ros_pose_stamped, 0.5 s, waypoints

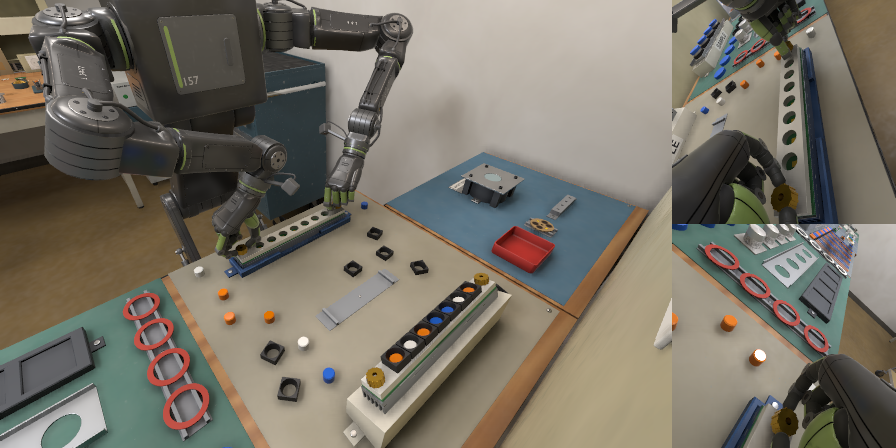R 347 -108 43, 1 -1 -100, 7 -100 1, 11, tips 16 28 107, 18 64 109, 6 45 62, -10 43 56, -22 41 51. L 351 169 44, 1 -1 -100, -37 93 -1, 10, tips 18 -29 106, 19 -64 108, 6 -45 62, -10 -43 56, -22 -42 51. Base. Camera 870 -289 520, -60 52 -61, 65 76 1
right_pose: {position: {x: 0.3472, y: -0.1080, z: 0.0427}, orientation: {x: 0.999, y: 0.034, z: 0.004, w: 0.007}}
right_gripper: {position: 0.0111}
right_thumb: {thumb_x: 0.0165, thumb_y: 0.0284, thumb_z: 0.1067}
right_index: {index_x: 0.0178, index_y: 0.0643, index_z: 0.1090}
right_middle: {middle_x: 0.0061, middle_y: 0.0447, middle_z: 0.0624}
right_ring: {ring_x: -0.0097, ring_y: 0.0433, ring_z: 0.0557}
right_little: {little_x: -0.0217, little_y: 0.0415, little_z: 0.0509}
left_pose: {position: {x: 0.3507, y: 0.1688, z: 0.0439}, orientation: {x: -0.187, y: 0.982, z: -0.007, w: 0.002}}
left_gripper: {position: 0.0105}
left_thumb: {thumb_x: 0.0176, thumb_y: -0.0290, thumb_z: 0.1063}
left_index: {index_x: 0.0186, index_y: -0.0641, index_z: 0.1082}
left_middle: {middle_x: 0.0064, middle_y: -0.0449, middle_z: 0.0623}
left_ring: {ring_x: -0.0100, ring_y: -0.0427, ring_z: 0.0561}
left_little: {little_x: -0.0218, little_y: -0.0418, little_z: 0.0506}
base: {forward: 0.0000, left: 0.0000, turn_left: 0.000}

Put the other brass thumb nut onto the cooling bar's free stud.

right_pose: {position: {x: 0.3472, y: -0.1075, z: 0.0428}, orientation: {x: 0.976, y: -0.220, z: 0.003, w: 0.009}}
right_gripper: {position: 0.0000}
right_thumb: {thumb_x: 0.0176, thumb_y: 0.0314, thumb_z: 0.1058}
right_index: {index_x: 0.0184, index_y: 0.0604, index_z: 0.1080}
right_middle: {middle_x: 0.0061, middle_y: 0.0448, middle_z: 0.0623}
right_ring: {ring_x: -0.0099, ring_y: 0.0427, ring_z: 0.0558}
right_little: {little_x: -0.0214, little_y: 0.0415, little_z: 0.0510}
left_pose: {position: {x: 0.3512, y: 0.1690, z: 0.0428}, orientation: {x: 0.064, y: 0.998, z: -0.008, w: 0.002}}
left_gripper: {position: 0.0000}
left_thumb: {thumb_x: 0.0176, thumb_y: -0.0340, thumb_z: 0.1043}
left_index: {index_x: 0.0195, index_y: -0.0551, index_z: 0.1042}
left_middle: {middle_x: 0.0064, middle_y: -0.0446, middle_z: 0.0625}
left_ring: {ring_x: -0.0098, ring_y: -0.0430, ring_z: 0.0556}
left_little: {little_x: -0.0215, little_y: -0.0418, little_z: 0.0512}
base: {forward: -0.0004, left: -0.0004, turn_left: 0.000}
